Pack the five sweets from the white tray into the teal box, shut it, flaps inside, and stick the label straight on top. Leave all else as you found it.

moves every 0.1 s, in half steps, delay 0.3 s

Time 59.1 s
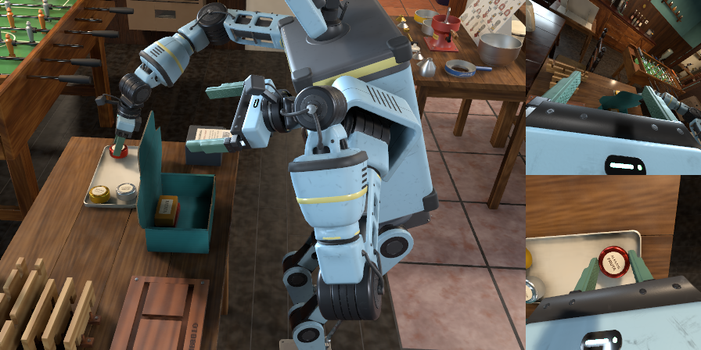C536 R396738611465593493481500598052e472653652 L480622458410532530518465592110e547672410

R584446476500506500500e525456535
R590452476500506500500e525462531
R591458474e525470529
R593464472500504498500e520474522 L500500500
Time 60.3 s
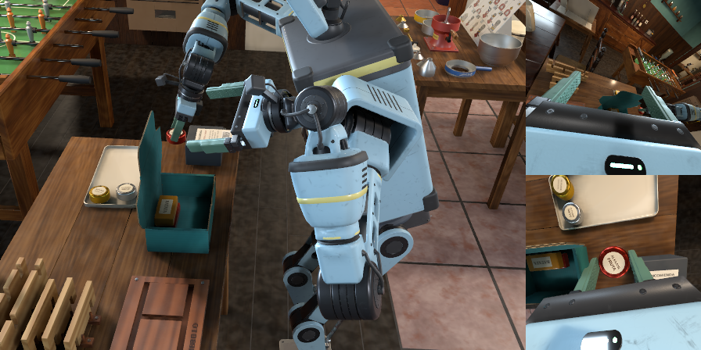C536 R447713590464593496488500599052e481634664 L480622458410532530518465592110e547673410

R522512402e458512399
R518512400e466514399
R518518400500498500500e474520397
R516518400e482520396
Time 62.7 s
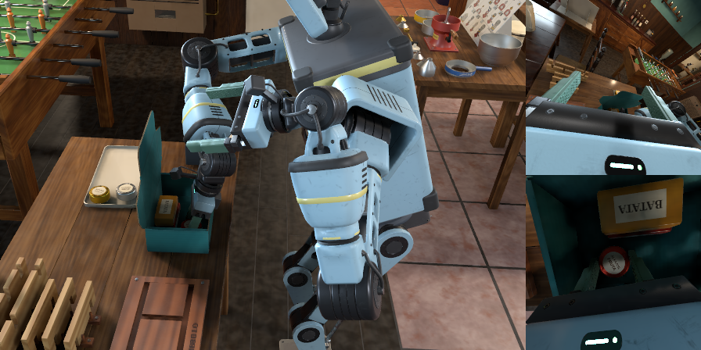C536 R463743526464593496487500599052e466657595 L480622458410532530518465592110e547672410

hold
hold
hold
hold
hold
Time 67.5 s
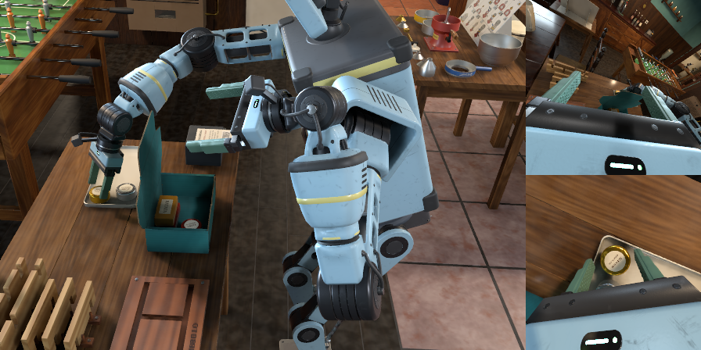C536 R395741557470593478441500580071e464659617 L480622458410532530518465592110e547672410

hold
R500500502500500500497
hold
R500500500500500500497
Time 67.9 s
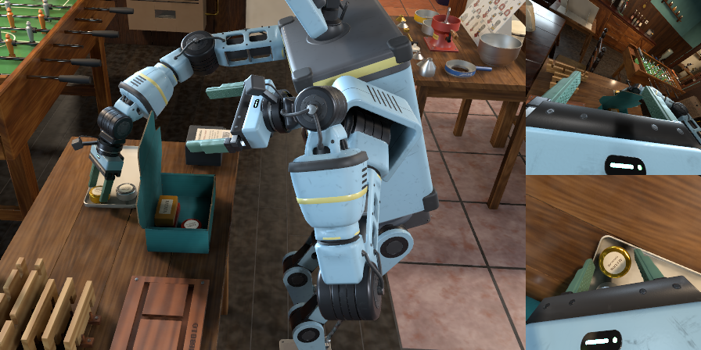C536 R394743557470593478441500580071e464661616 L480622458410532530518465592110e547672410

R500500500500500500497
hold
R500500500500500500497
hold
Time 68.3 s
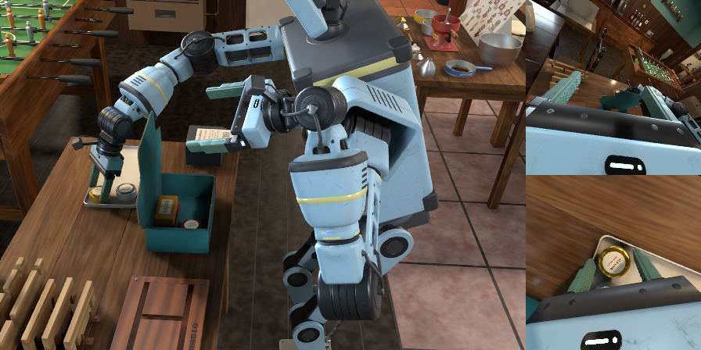C536 R394743558470593478441500580065e464661616 L480622458410532530518465592110e547672410

R500500500500500500497
hold
R500500500500500500497
hold
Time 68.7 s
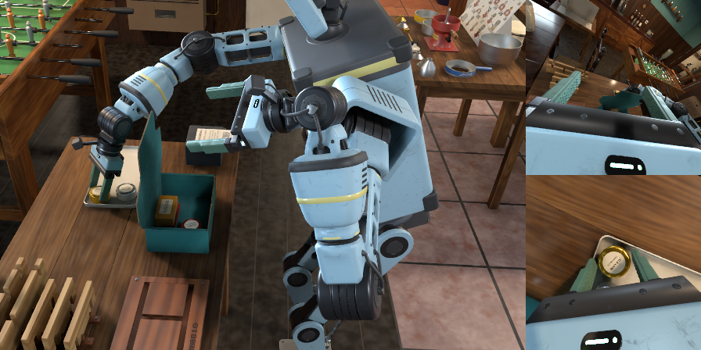C536 R394743558470593478441500580059e464661616 L480622458410532530518465592110e547672410

R500500500500500500497
hold
R500500500500500500497
hold
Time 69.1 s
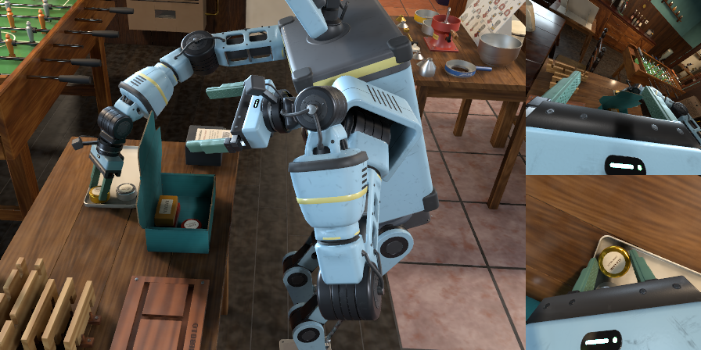C536 R394743558470593478441500580054e464661616 L480622458410532530518465592110e547672410

R500500500500500500497
hold
R500500500500500500497
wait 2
R500470500e496472506
R500442506
R501432534500502500500
R507448566500506500500
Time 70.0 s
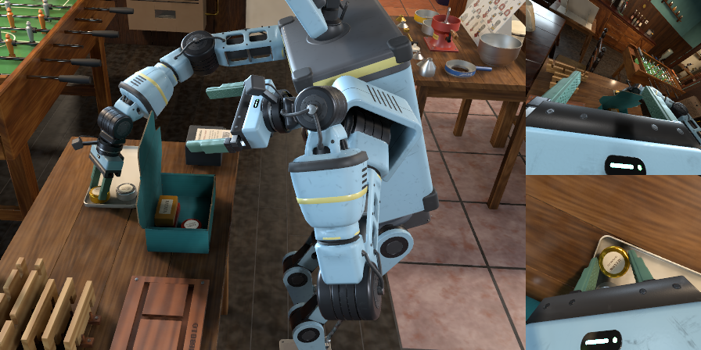C536 R395742558470593478441500580052e464661616 L480622458410532530518465592110e547672410

R516456586500510500500
R530464591500512500500e518450592
R544466587500516500500e524448590
R558466579500518498500e532450585
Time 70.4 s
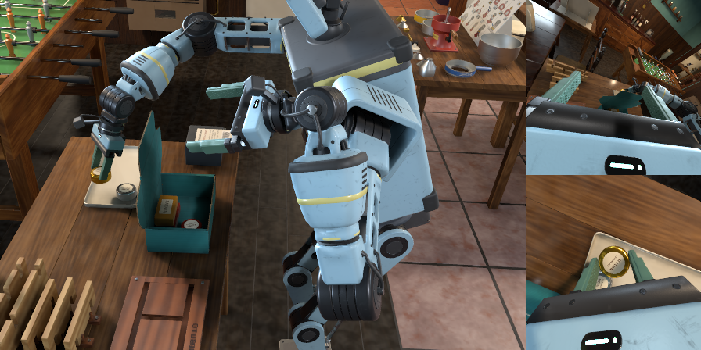C536 R395729567469593479443500582052e464651626 L480622458410532530518465592110e547673410

R569468571500518498500
R575470564502518500500
R585478554502518498500e544482575
R591476542500516498500e548496575
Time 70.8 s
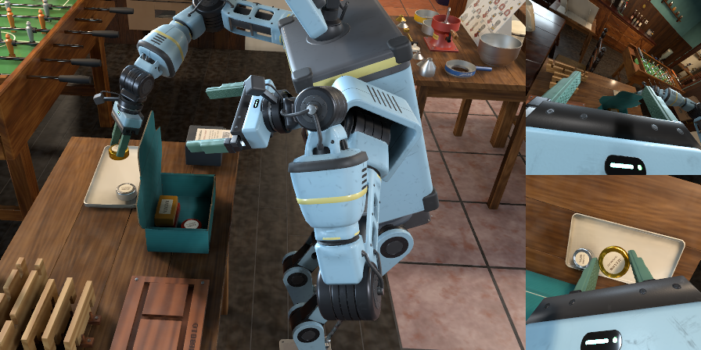C536 R406722585467593482453500588052e469640645 L480622458410532530518465592110e547673410

R597480526500516500500
R600484510502516500500
R598490486502514500500
R593494464502512500500e492494488
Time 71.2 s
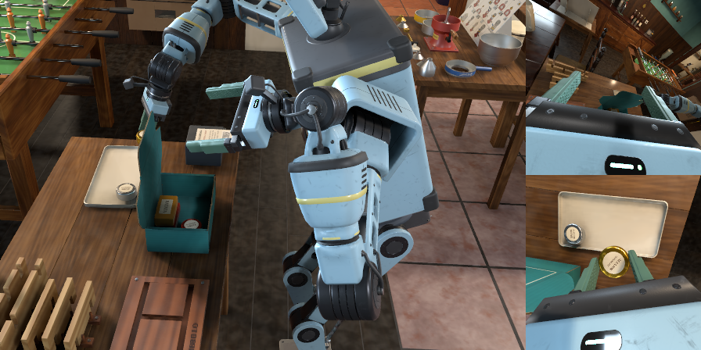C536 R425717596465593487465500594052e479635662 L480622458410532530518465592110e547673410

R581498442500512498500e471494461
R564500427500510498500e457498439
R550506413500508500500e446504417
R540512407502508500500e442510401
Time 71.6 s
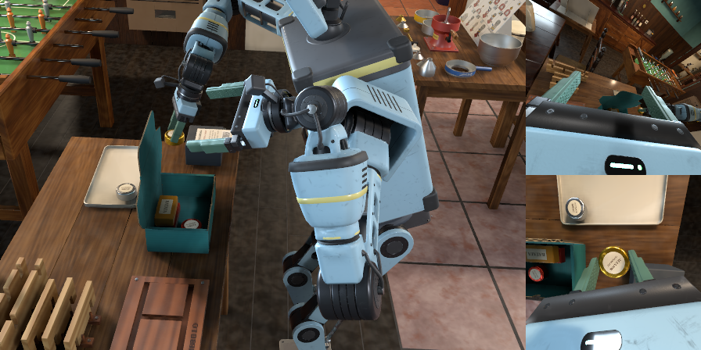C536 R445715591463593491475499597052e483634667 L480622458410532530518465592110e547673410

R534514403502506500500e448516393
R530518403500506500500e458520391
R526522405498506500500e470524389
R526530409500506500500e476532394
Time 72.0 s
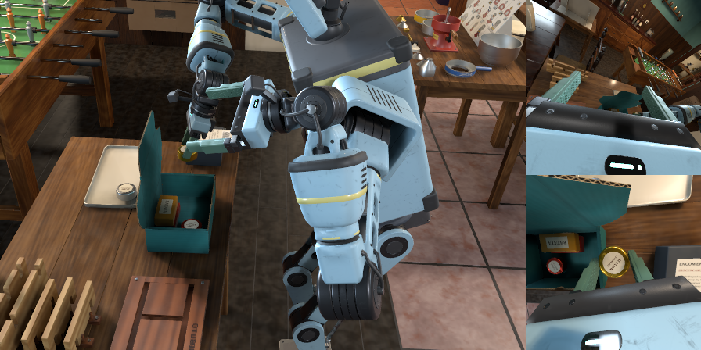C536 R456717572463593494481499598052e472635649 L480622458410532529518465592110e547672410

R520524424500504500500e486528412
R517522444e493524436
R507510470498502500500
hold
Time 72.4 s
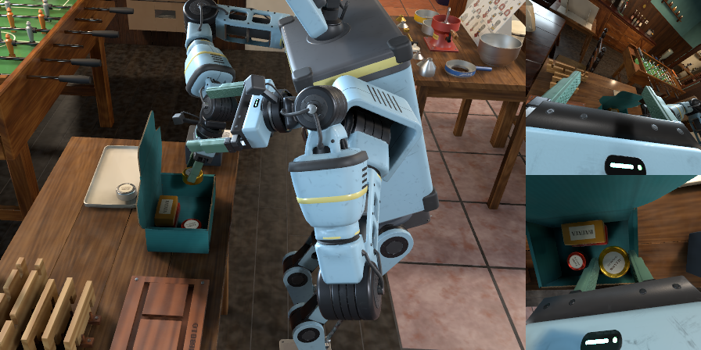C536 R462722552463593495486499599052e464640626 L480622458410532529518465592110e547672410

hold
hold
R498526500
R498552500500502502500
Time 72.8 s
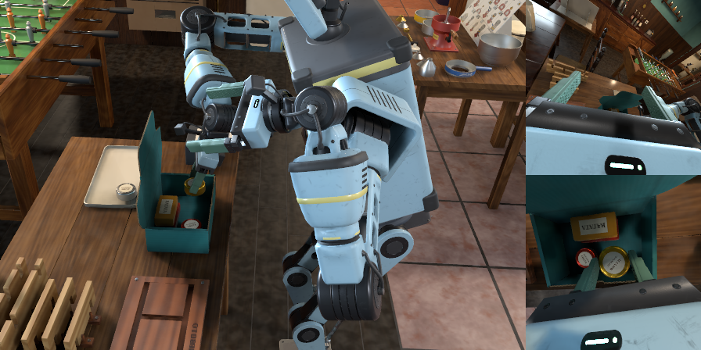C536 R463724546463593495487500599052e463644617 L480622458410532530518465592110e547672410

R498570500500504502500
R496570498500504500500e504544484
R498558498e504534486
R500538500
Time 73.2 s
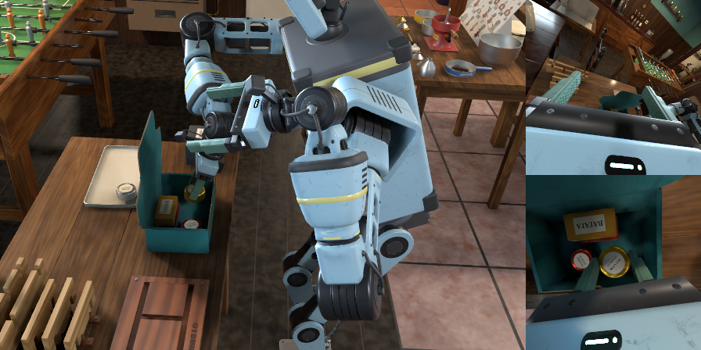C536 R463733546463593496489500599052e463651616 L480622458410532530518465592110e547672410

R502522500
hold
hold
hold
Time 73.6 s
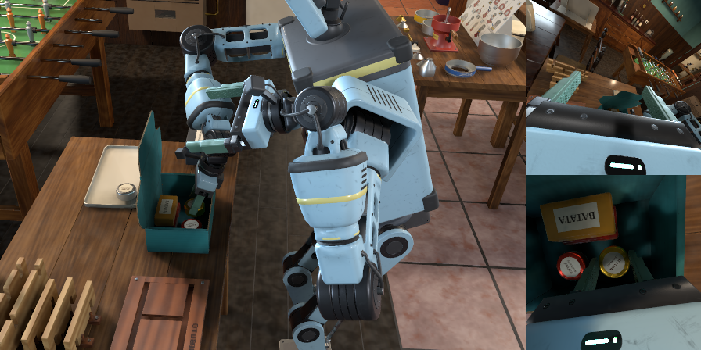C536 R462743546463593496489500599052e464656614 L480622458410532530518465592110e547673410

R500500500500500500519
hold
hold
hold
hold
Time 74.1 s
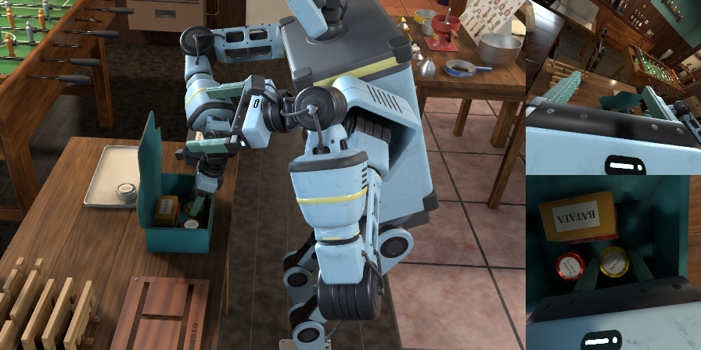C536 R462743546463593496489500599060e464656614 L480622458410532530518465592110e547672410

hold
R502470500
R502440502
R500418508500498500500e496442518
R496414516500492500500e499434530
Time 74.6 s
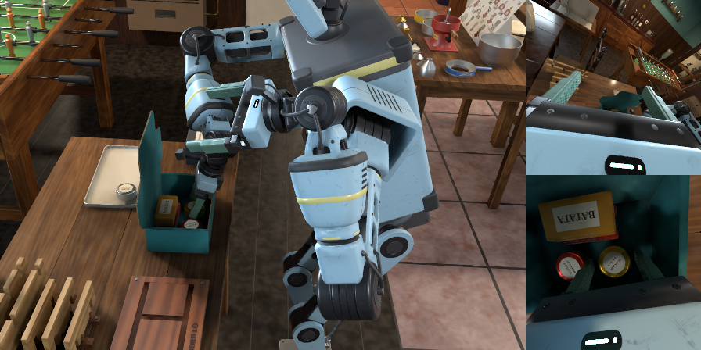C536 R463742546463593496489500599071e464656614 L480622458410532530518465592110e547672410

R485432540500480500500e505440564
R471458569500470498500e514452600
R466476585500466498500e524464616
R464484589500466498500e534472615
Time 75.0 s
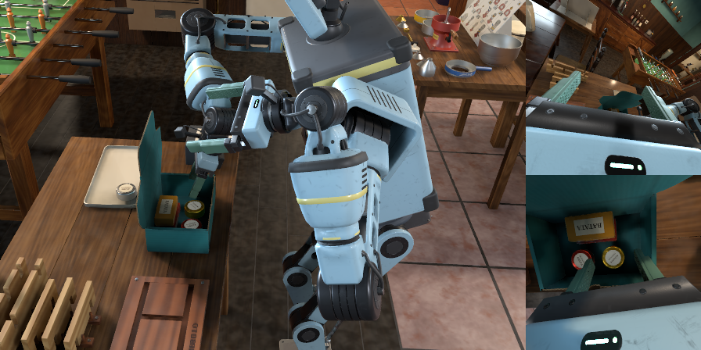C536 R462725548463593494485500599071e463646618 L480622458410532530518465592110e547672410

R460486589500466498500e544474613
R458494587500464498500e550480607
R454498585500464498500e552484593
R450500583502464498500e550502579
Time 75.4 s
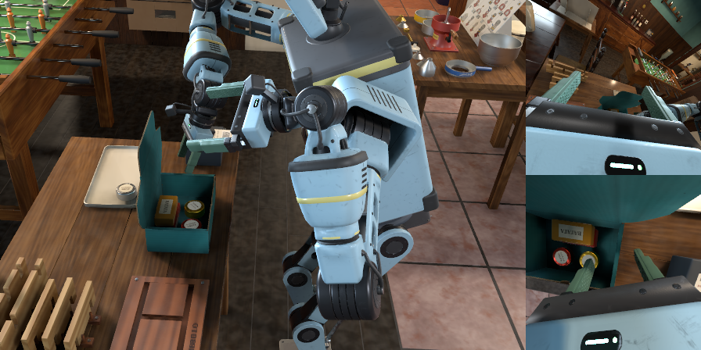C536 R454720567466593485460500592071e468637642 L480622458410532530518465592110e547672410

R442500575500464498500e545514567
R435502565500464498500e533512545
R425500544502464500500
R416502518502464500500
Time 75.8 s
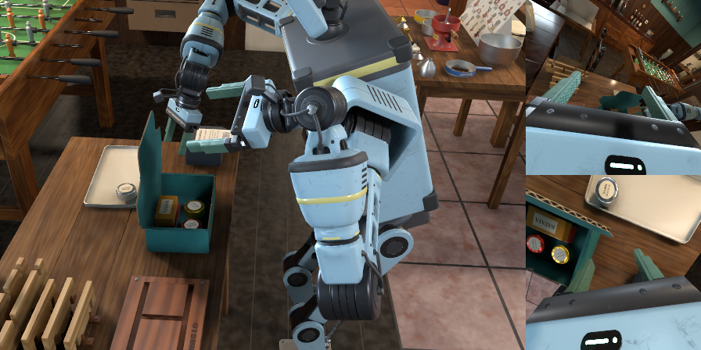C536 R444719585472593478437500578071e479634662 L480622458410532530518465592110e547673410

R414508482500464500500
R419516454500466500500
R433526433502470500500e446528417
R448534421502476500500e450532411
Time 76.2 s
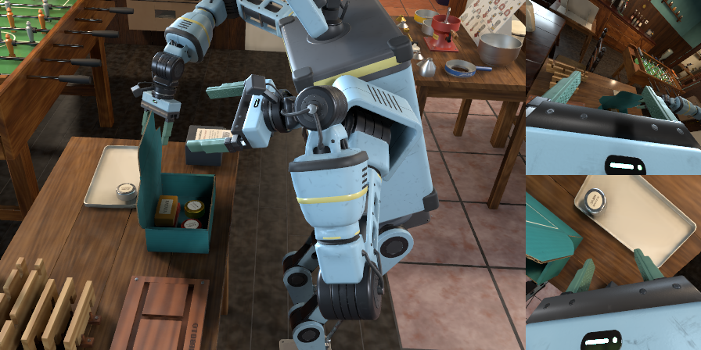C536 R427719593479594472419500559071e482637666 L480622458410532530518465592110e547672410

R468538413502480500500e458536411
R486544412502484500500e466536417
R500536424500488502500e479526436
R511530444e487518456
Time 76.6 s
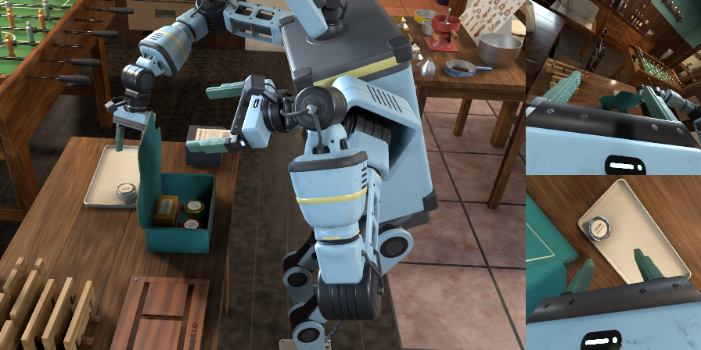C536 R414725578487594469409501542071e471643650 L480622458410532529518465592110e547672410

R507512472500498502500
R504506492
hold
hold
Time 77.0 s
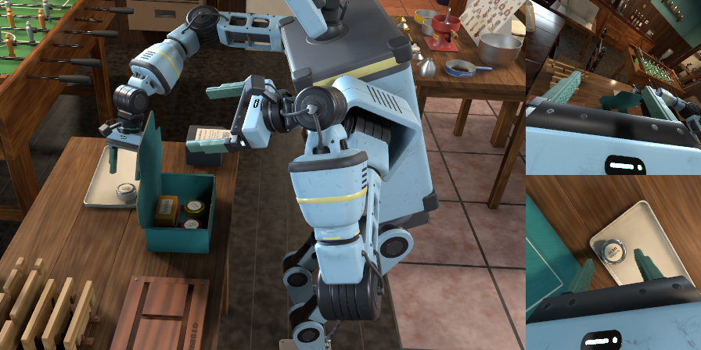C536 R414732564489594469406500535071e466649636 L480622458410532530518465592110e547672410

R496516494
R494530488
R496536488
R496532494
R500530498
